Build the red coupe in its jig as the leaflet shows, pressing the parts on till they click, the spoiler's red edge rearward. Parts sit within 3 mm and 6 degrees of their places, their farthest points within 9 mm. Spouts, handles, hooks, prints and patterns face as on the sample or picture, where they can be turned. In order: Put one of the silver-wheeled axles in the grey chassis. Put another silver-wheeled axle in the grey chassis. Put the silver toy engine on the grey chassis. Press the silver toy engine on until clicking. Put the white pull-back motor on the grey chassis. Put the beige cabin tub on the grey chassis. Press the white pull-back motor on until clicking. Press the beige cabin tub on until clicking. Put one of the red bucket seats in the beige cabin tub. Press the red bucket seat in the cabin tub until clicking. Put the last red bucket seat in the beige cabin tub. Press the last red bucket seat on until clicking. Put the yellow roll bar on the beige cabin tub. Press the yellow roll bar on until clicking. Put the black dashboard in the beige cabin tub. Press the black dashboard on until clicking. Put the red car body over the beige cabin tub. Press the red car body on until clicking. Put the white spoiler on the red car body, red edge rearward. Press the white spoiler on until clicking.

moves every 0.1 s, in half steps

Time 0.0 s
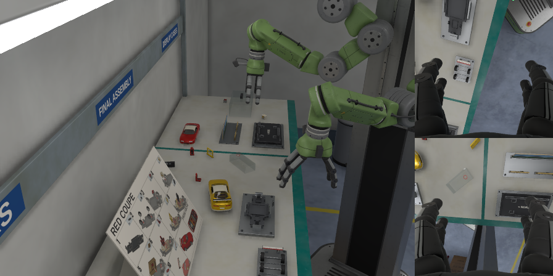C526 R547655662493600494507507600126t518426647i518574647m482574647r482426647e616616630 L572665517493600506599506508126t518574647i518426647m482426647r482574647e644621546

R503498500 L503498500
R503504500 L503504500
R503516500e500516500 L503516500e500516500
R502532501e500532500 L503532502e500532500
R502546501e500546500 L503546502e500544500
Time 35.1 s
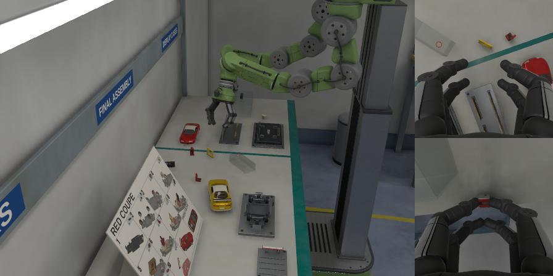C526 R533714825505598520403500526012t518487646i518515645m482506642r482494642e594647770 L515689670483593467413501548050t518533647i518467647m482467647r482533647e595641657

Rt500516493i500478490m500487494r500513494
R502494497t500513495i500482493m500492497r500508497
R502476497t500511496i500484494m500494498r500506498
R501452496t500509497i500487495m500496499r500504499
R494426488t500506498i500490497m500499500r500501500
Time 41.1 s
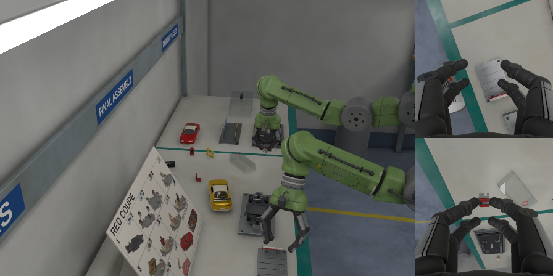C526 R558690621505598519404499529015t518486647i518516646m482514646r482486646e624639576 L550689479483593467412501548052t518534647i518466647m482466647r482534647e631641468

R494504447496536502500 Lt500511500i500489500m500489500r500511500
R490504427495550504500
R489506414495558504500 Lt500504500
R488506409496562502500
R487508408497564500500
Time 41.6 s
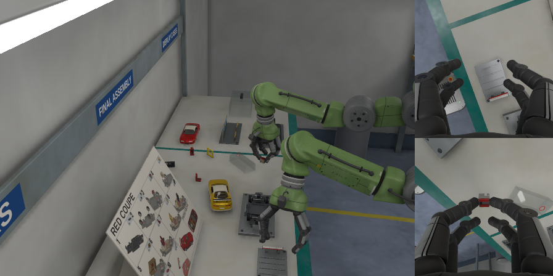C526 R556692603510599513424499565015t518486647i518516646m482514646r482486646e623636570 L550689479483593467412501548072t518544647i518456647m482457647r482543647e631641468

R487506408497564500500
R486508409497564500500
R487508410498564499500
R488508409498564496500
R488506409498564496500e477480477
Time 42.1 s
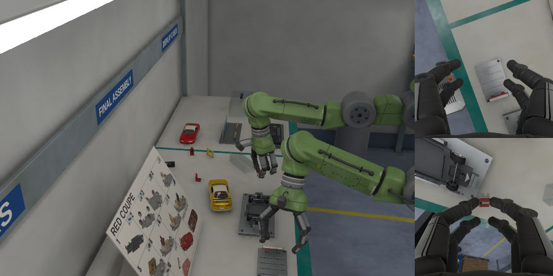C526 R552694580516599505470500595015t518486647i518516646m482514646r482486646e619630563 L550689479483593467412501548072t518544647i518456647m482456647r482544647e631641468

R487512410500564497500e476488476
R488522416501560496500
R493534437501544496500
R497536463501528498500
R499524484e493514495
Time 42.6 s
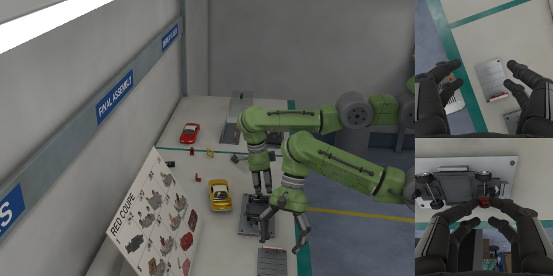C526 R550702561520598498515499599015t518486647i518516646m482514646r482486646e614628558 L550689479483593467412501548072t518544647i518456647m482456647r482544647e631641468

R501508496500504500500e497510500
R503500500
hold
hold
hold
R504506501500498500500
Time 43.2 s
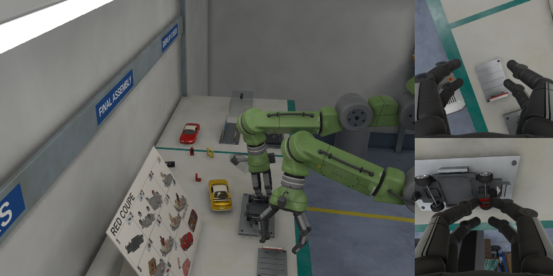C526 R550702561520598497515499599015t518486647i518516646m482514646r482486646e613629557 L550689479483593467412501548072t518544647i518456647m482456647r482544647e631641468

R504516501498498499500
R503520502498498499500
R502516501
R503510500
hold
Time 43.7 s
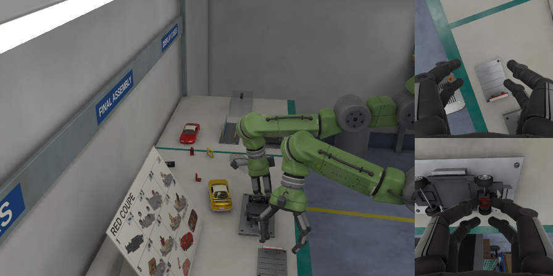C526 R550706562521598497514500599014t518486647i518516646m482514646r482486646e613631558 L550689479483593467412501548072t518544647i518456647m482456647r482544647e631641468

Ri500497500m500499500r500501500
Rt500503499i500496499m500498499
hold
R504500498500502503500m500499500
R506500499t500502499i500497499
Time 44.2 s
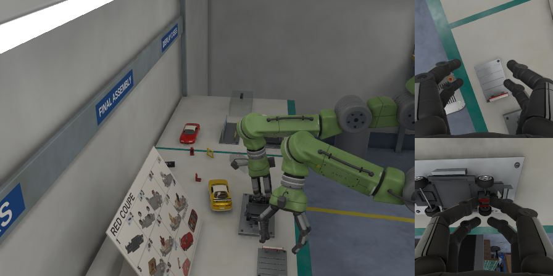C526 R550706561520598497515500599014t518486647i518516646m482513645r482487646e613631558 L550689479483593467412501548072t518544647i518456647m482456647r482544647e631641468

R508500499499502504500
R506500499500502503500m500501500r500499500
R506500499
Ri500498500
Rt500503499i500496499m500499499r500501499
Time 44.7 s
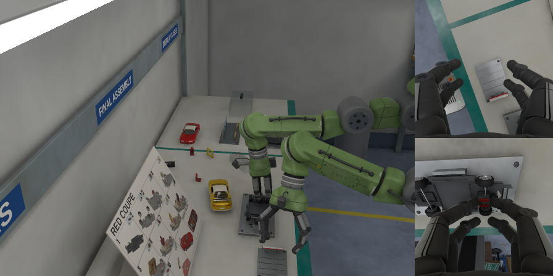C526 R550706561518598497516500599014t518486647i518516646m482514646r482486646e615632557 L550689479483593467412501548072t518544647i518456647m482456647r482544647e631641468

Rt500502500i500498500m500499500r500501500
Rt500499500i500499500m500500501r500500501
Ri500501500m500502501r500498501
Rt500498500i500502500m500503500r500497500
Rt500498500i500503500m500503500r500497500
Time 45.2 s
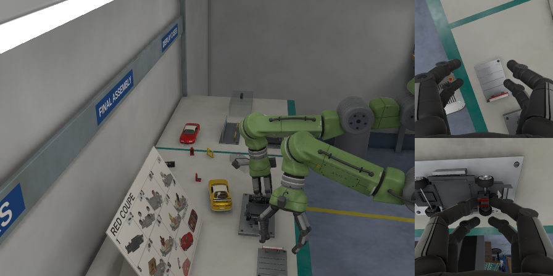C526 R550706561518598497516500599017t518484647i518516646m482515646r482485646e615632557 L550689479483593467412501548072t518544647i518456647m482456647r482544647e631641468

Rt500497500i500504501m500503500r500496500
Rt500497500i500506501m500503500
Ri500507501
Ri500507501
Ri500507501
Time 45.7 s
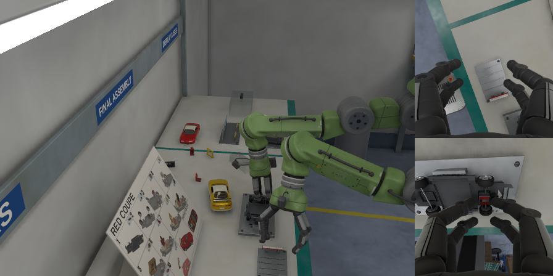C526 R550706561518598497516500599024t518480647i518520646m482518646r482482646e615632557 L550689479483593467412501548072t518544647i518456647m482456647r482544647e631641468

hold
hold
R504492501500500497500i500505501
R503484502499502494500
R502484501
R500492500t500499500i500498500m500501500r500499500
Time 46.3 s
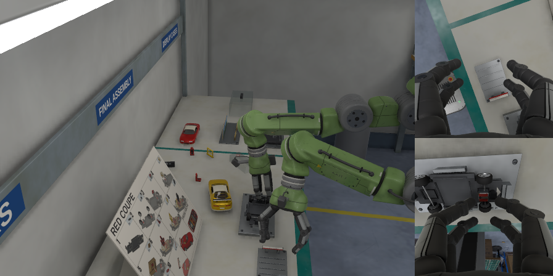C526 R550704561520598496516500599029t518480647i518525647m482518646r482482646e614630558 L550689479483593467412501548072t518544647i518456647m482456647r482544647e631641468

Ri500495500
Rm500502500r500498500
Rt500504499i500498500m500498500r500502500
Rt500506499i500495500m500496500r500504500
R500498500
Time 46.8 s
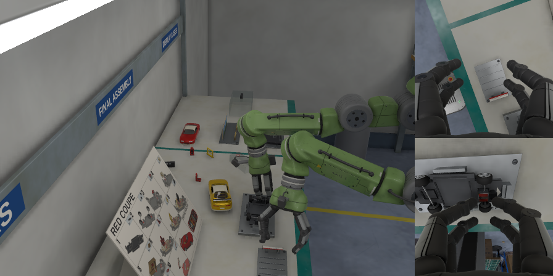C526 R550704561521598497516500599020t518484646i518519646m482517646r482483646e614630558 L550689479483593467412501548072t518544647i518456647m482456647r482544647e631641468

Rt500505500i500495500m500496500r500505500
Rt500504500i500495500m500496500r500505500
R503500500t500504500i500495500
Rt500504500i500495500m500496500r500505500
R503500500t500504500i500495500m500496500r500505500
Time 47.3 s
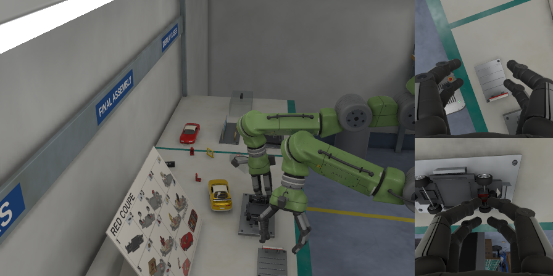C526 R550704561521598497516500599006t518490646i518512647m482512646r482489647e613630558 L550689479483593467412501548072t518544647i518456647m482456647r482544647e631641468

R501500498t500504500i500495500r500505500
Rt500504500i500495500m500496500r500505500
R501500498t500504500i500495500m500496500r500505500
R503504500i500495500
R503508500t500499500i500499499m500496500
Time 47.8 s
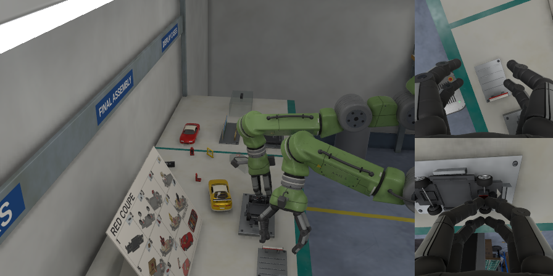C526 R550705562520598497516500599000t518494647i518509648m482508647r482494647e613630558 L550689479483593467412501548072t518544647i518456647m482456647r482544647e631641468

R503514500t500509495i500486493m500488494r500513493
R504522498t500525484i500464475m500466477r500534475
R504528498t500537471i500450454m500453456r500548453
R504536498t500540467i500447447m500451451r500550448
R504538498r500549449
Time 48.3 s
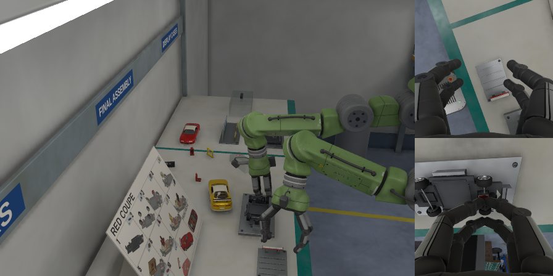C526 R550706561518598497516500599000t518494646i518509647m482505645r482497645e613631558 L551688479482593467412500548072t518544647i518456647m482456647r482544647e630641468

R504534498
R506520499
R506504499
R504502501
R504502498
